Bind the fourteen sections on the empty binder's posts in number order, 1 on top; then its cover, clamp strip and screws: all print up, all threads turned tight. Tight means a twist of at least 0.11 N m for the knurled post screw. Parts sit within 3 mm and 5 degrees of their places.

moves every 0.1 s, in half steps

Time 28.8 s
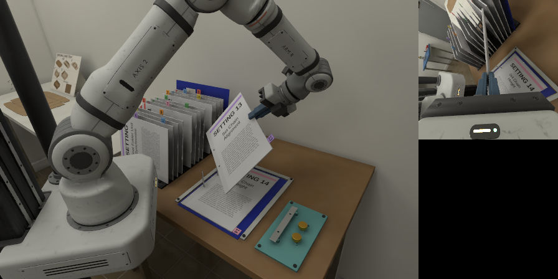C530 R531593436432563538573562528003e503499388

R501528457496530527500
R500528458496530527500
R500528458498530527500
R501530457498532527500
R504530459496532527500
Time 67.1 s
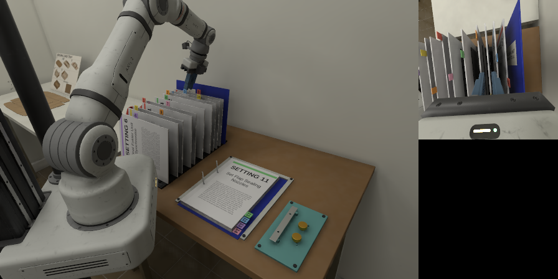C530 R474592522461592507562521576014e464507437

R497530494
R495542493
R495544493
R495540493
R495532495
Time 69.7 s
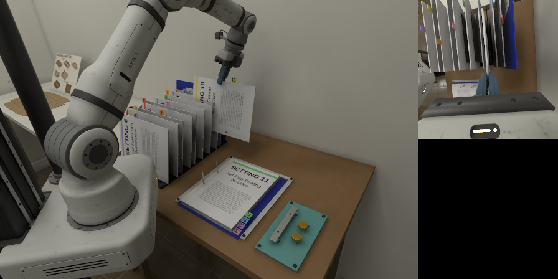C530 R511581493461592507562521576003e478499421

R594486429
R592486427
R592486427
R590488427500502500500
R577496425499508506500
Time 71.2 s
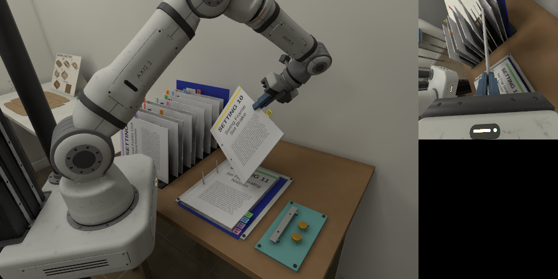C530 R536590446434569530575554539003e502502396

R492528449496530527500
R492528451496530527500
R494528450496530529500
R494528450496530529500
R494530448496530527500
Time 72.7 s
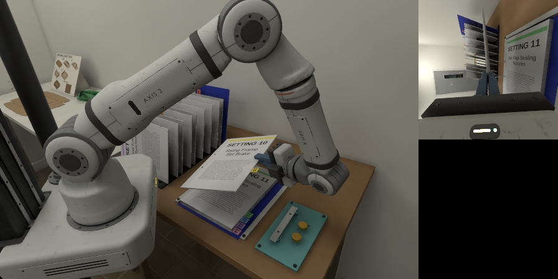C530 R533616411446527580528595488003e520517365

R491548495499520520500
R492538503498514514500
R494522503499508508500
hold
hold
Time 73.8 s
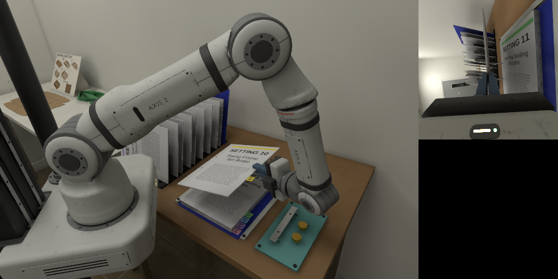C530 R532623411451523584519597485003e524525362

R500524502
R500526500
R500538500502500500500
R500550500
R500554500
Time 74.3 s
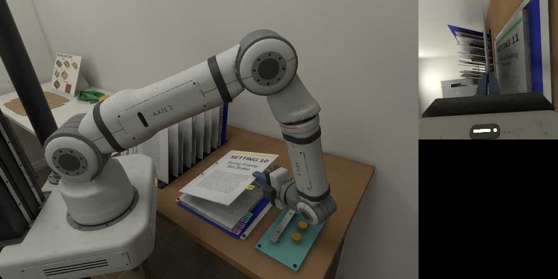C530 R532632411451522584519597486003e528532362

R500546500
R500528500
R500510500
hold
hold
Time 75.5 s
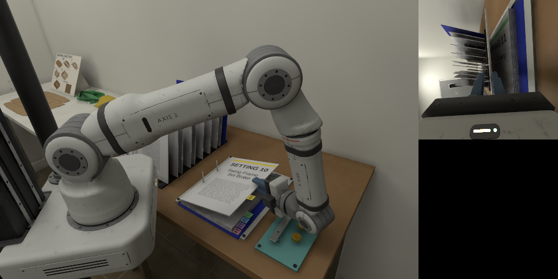C530 R532639411451523584519597485022e529538362

R498500500500500500540
R500500500500500500538
R500500500
hold
hold
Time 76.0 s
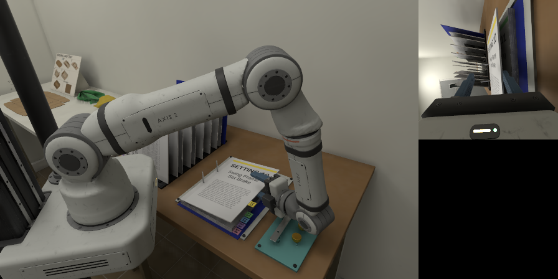C530 R532639411451522584519597485067e530538362

hold
hold
R509498493
R523496480
R531482475
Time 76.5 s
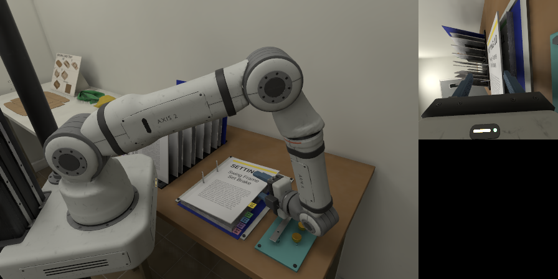C530 R535638409451522584519597485069e530539361

R527460478
R505438495501494494460
R472430518502484486460
R446436541503474477460
R435446551502470475500
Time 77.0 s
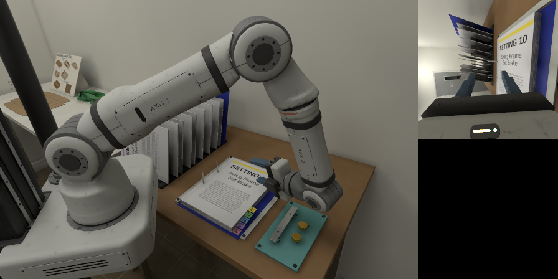C530 R530624412444527578531594489055e525526364

R433452551504470473460
R431456549504470473464
R431456551504468473500
R433458551502468473500
R435458551502470473500
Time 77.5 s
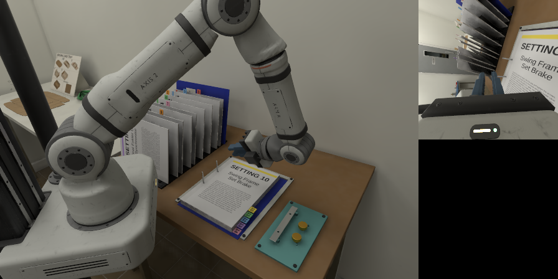C530 R513613425433541562554584503014e513508379

R435458549502470473500
R435456549504470473500
R435458551504468473500
R435458551502470475500
R437458550502470473500
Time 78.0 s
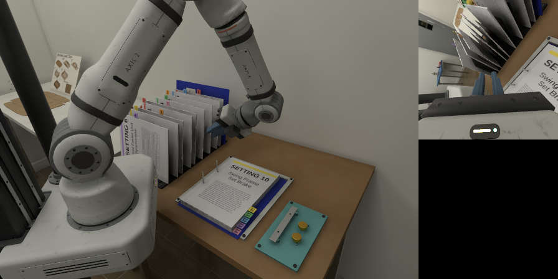C530 R497603438430555545568570520014e495493390

R437456550502470473500
R439458550504470473500
R437460550504470475500
R437462552504470475500
R434466555502470473500
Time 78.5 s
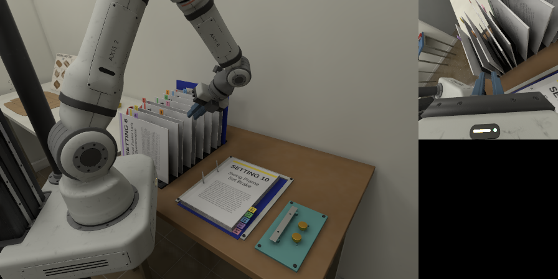C530 R481593451435570529575552541014e475482395

R430472559502470473500
R425482564502470473500
R423492567504470473500
R420500569504470475500
R418506571502470475500
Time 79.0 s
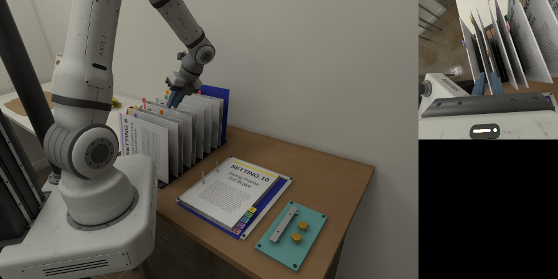C530 R462590468447584515571534562014e458478400

R418510573502472475500
R420512571503474477500
R431510561503478481500
R447508547504482485500
R468504529503490491500
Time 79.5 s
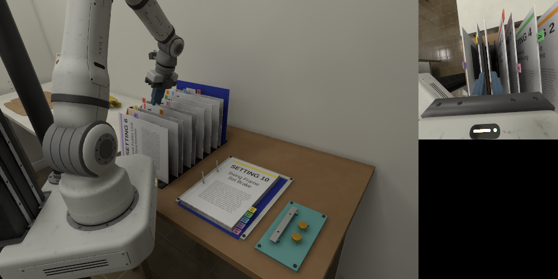C530 R445592483460592507562521575014e448480409

R486500512501496496500
hold
hold
hold
R500516498
R497534496
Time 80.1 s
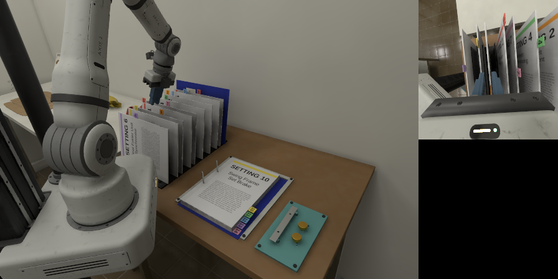C530 R444593484461592507562520576014e447481411

R495548495
R495548493
R495544491
R495538493
R497522496
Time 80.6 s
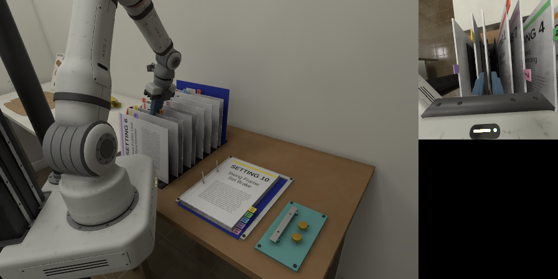C530 R443604483461592507562521576014e448484416

hold
R500500500
R500500500500500500486
hold
hold
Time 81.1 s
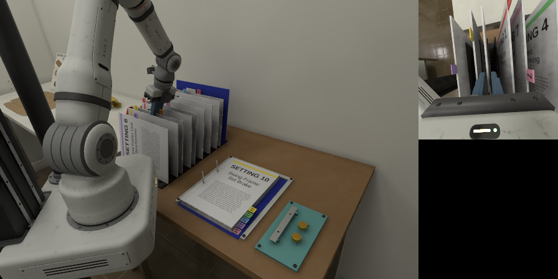C530 R442606482461592507562521576008e448484417

hold
hold
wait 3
R504476501
R512450500
R527422494
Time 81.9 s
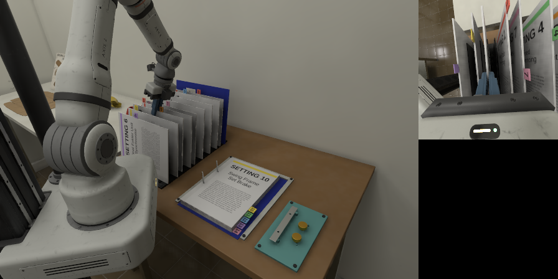C530 R443601483461592506562521576003e448483414

R546412481
R567422463
R581442445
R589466434
R592480429
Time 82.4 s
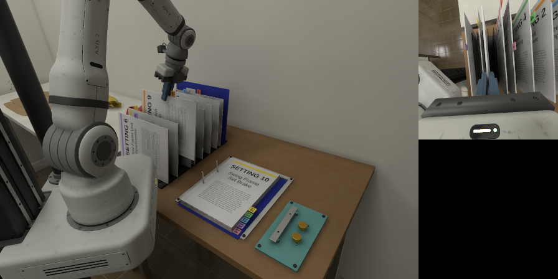C530 R460585472461592507562520576003e451476400

R592488427
R594488427
R594486427
R594488427
R594488429
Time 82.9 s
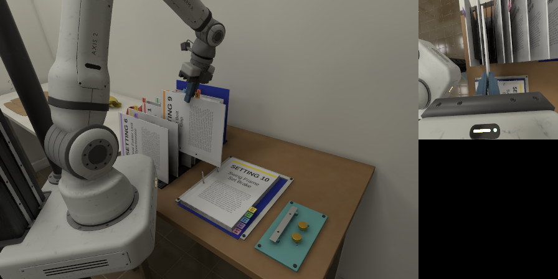C530 R483582454461592507562520576003e457474391

R594488429
R594488429
R592490429500502502500
R585498432499508508500
R572510440498516514500
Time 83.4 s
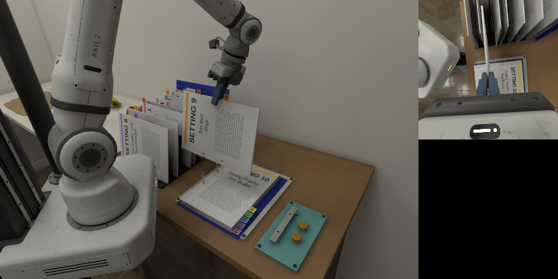C530 R506579436460591508563522574003e466476386

R548522456497524521500
R526528470496528525500
R515530479496530527500
R515530479496530527500
R515530479496530527500
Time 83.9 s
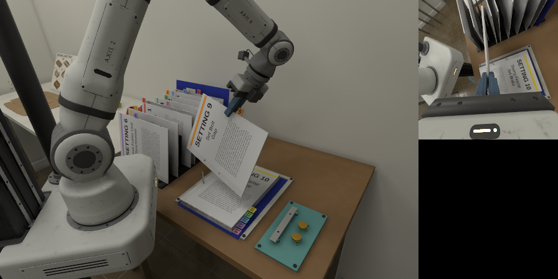C530 R514586428444581517573538558003e480482386

R515530479496530527500
R515528481496530527500
R517528481496530527500
R517528481496530529500
R515530481498530529500
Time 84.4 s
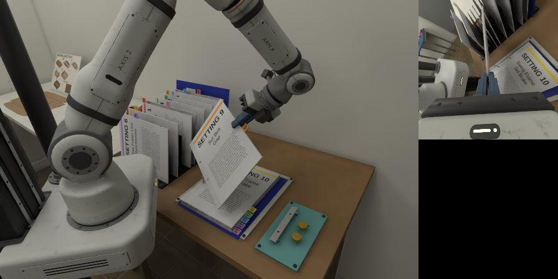C530 R518593423433567531574557537003e494490383

R517530481498532529500
R517528481496532527500
R519528481496530527500
R519528481496530527500
R519528481496530527500
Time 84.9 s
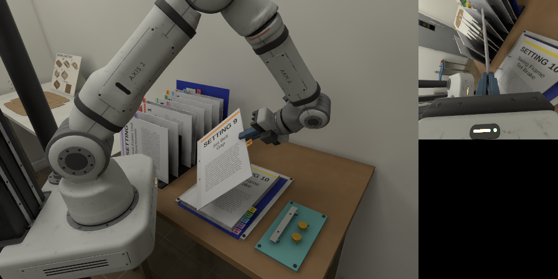C530 R523601418430552549565574516003e506499378

R519528481498530529500
R519528481498530529500
R519530481498532529500
R521528481496530527500
R522528482496530527500
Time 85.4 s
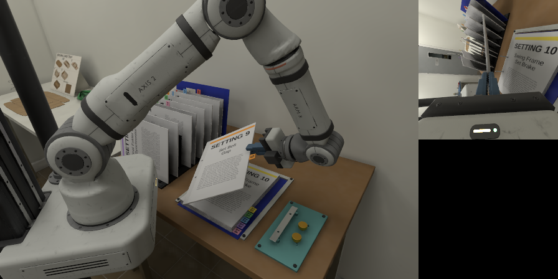C530 R528608413435536567548588499003e515510370

R522530482496530529500
R518534485498530529500
R511542490498528527500
R504548499498526525500
R497546505497522521500
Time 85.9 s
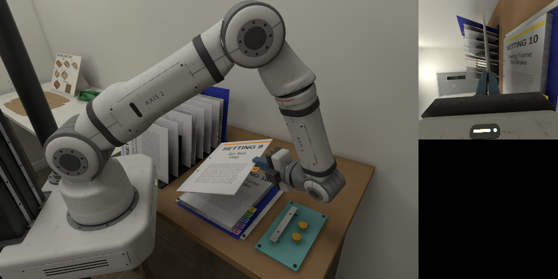C530 R531618411447524581525596488003e522520363

R495538507498516514500
R495522505499508508500
hold
R500498500
hold
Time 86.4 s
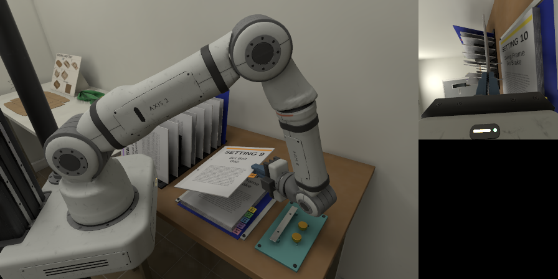C530 R531624412451522584518597485003e524525362

hold
hold
R504500497504504501500
R510502496504508501500
R513506494506510501500
R510508496504508499500
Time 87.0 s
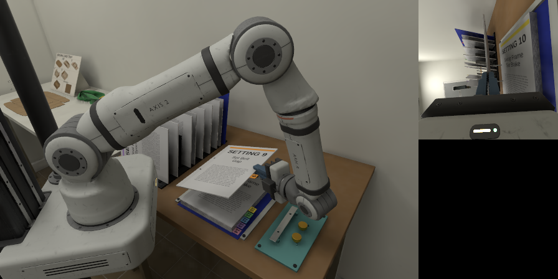C530 R533624411455520587517598486003e525526361

R506514497
R502520500
R500534500
R498548500
R498554500
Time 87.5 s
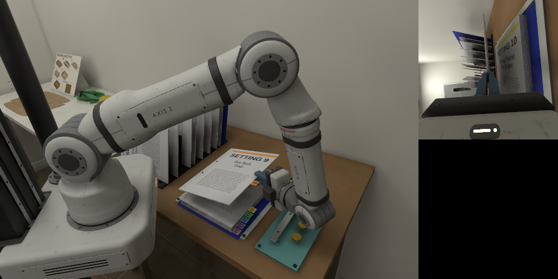C530 R533631411456519588517598487003e528533360

R498546500
R500526500
hold
hold
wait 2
R500500500500500500540
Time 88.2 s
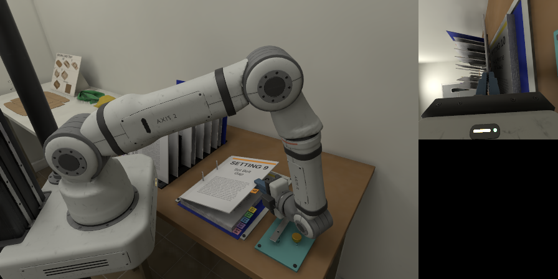C530 R533638411457520588518598487003e529538360

R500500500500500500540
R500500500500500500540
R500498500502500500540
R500498500502500500540
R500498498500500500536
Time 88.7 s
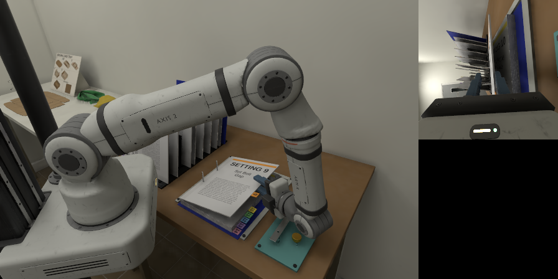C530 R533638411457520588518598487034e529538360

hold
hold
hold
hold
R502500498
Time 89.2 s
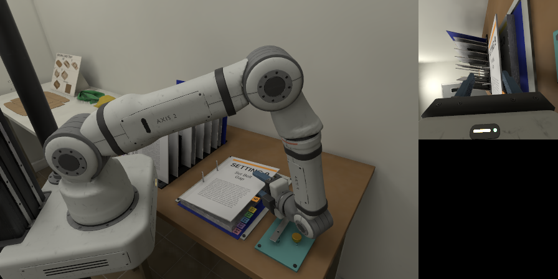C530 R533638411457520588518597487062e529538360

R514498488
R529494477
R536480470
R531462477500500500460
R507440509501492494460
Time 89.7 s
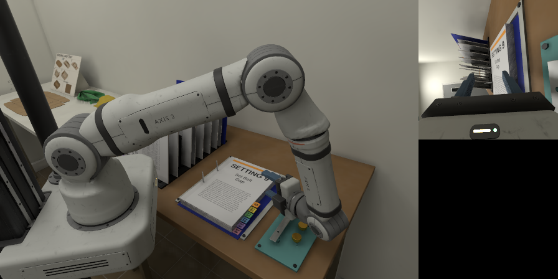C530 R540633406456520588518597487061e529537357

R482430543502484486460
R464434570503476477460
R458448581502472473463
R456456584502468473500
R457458586502468473500
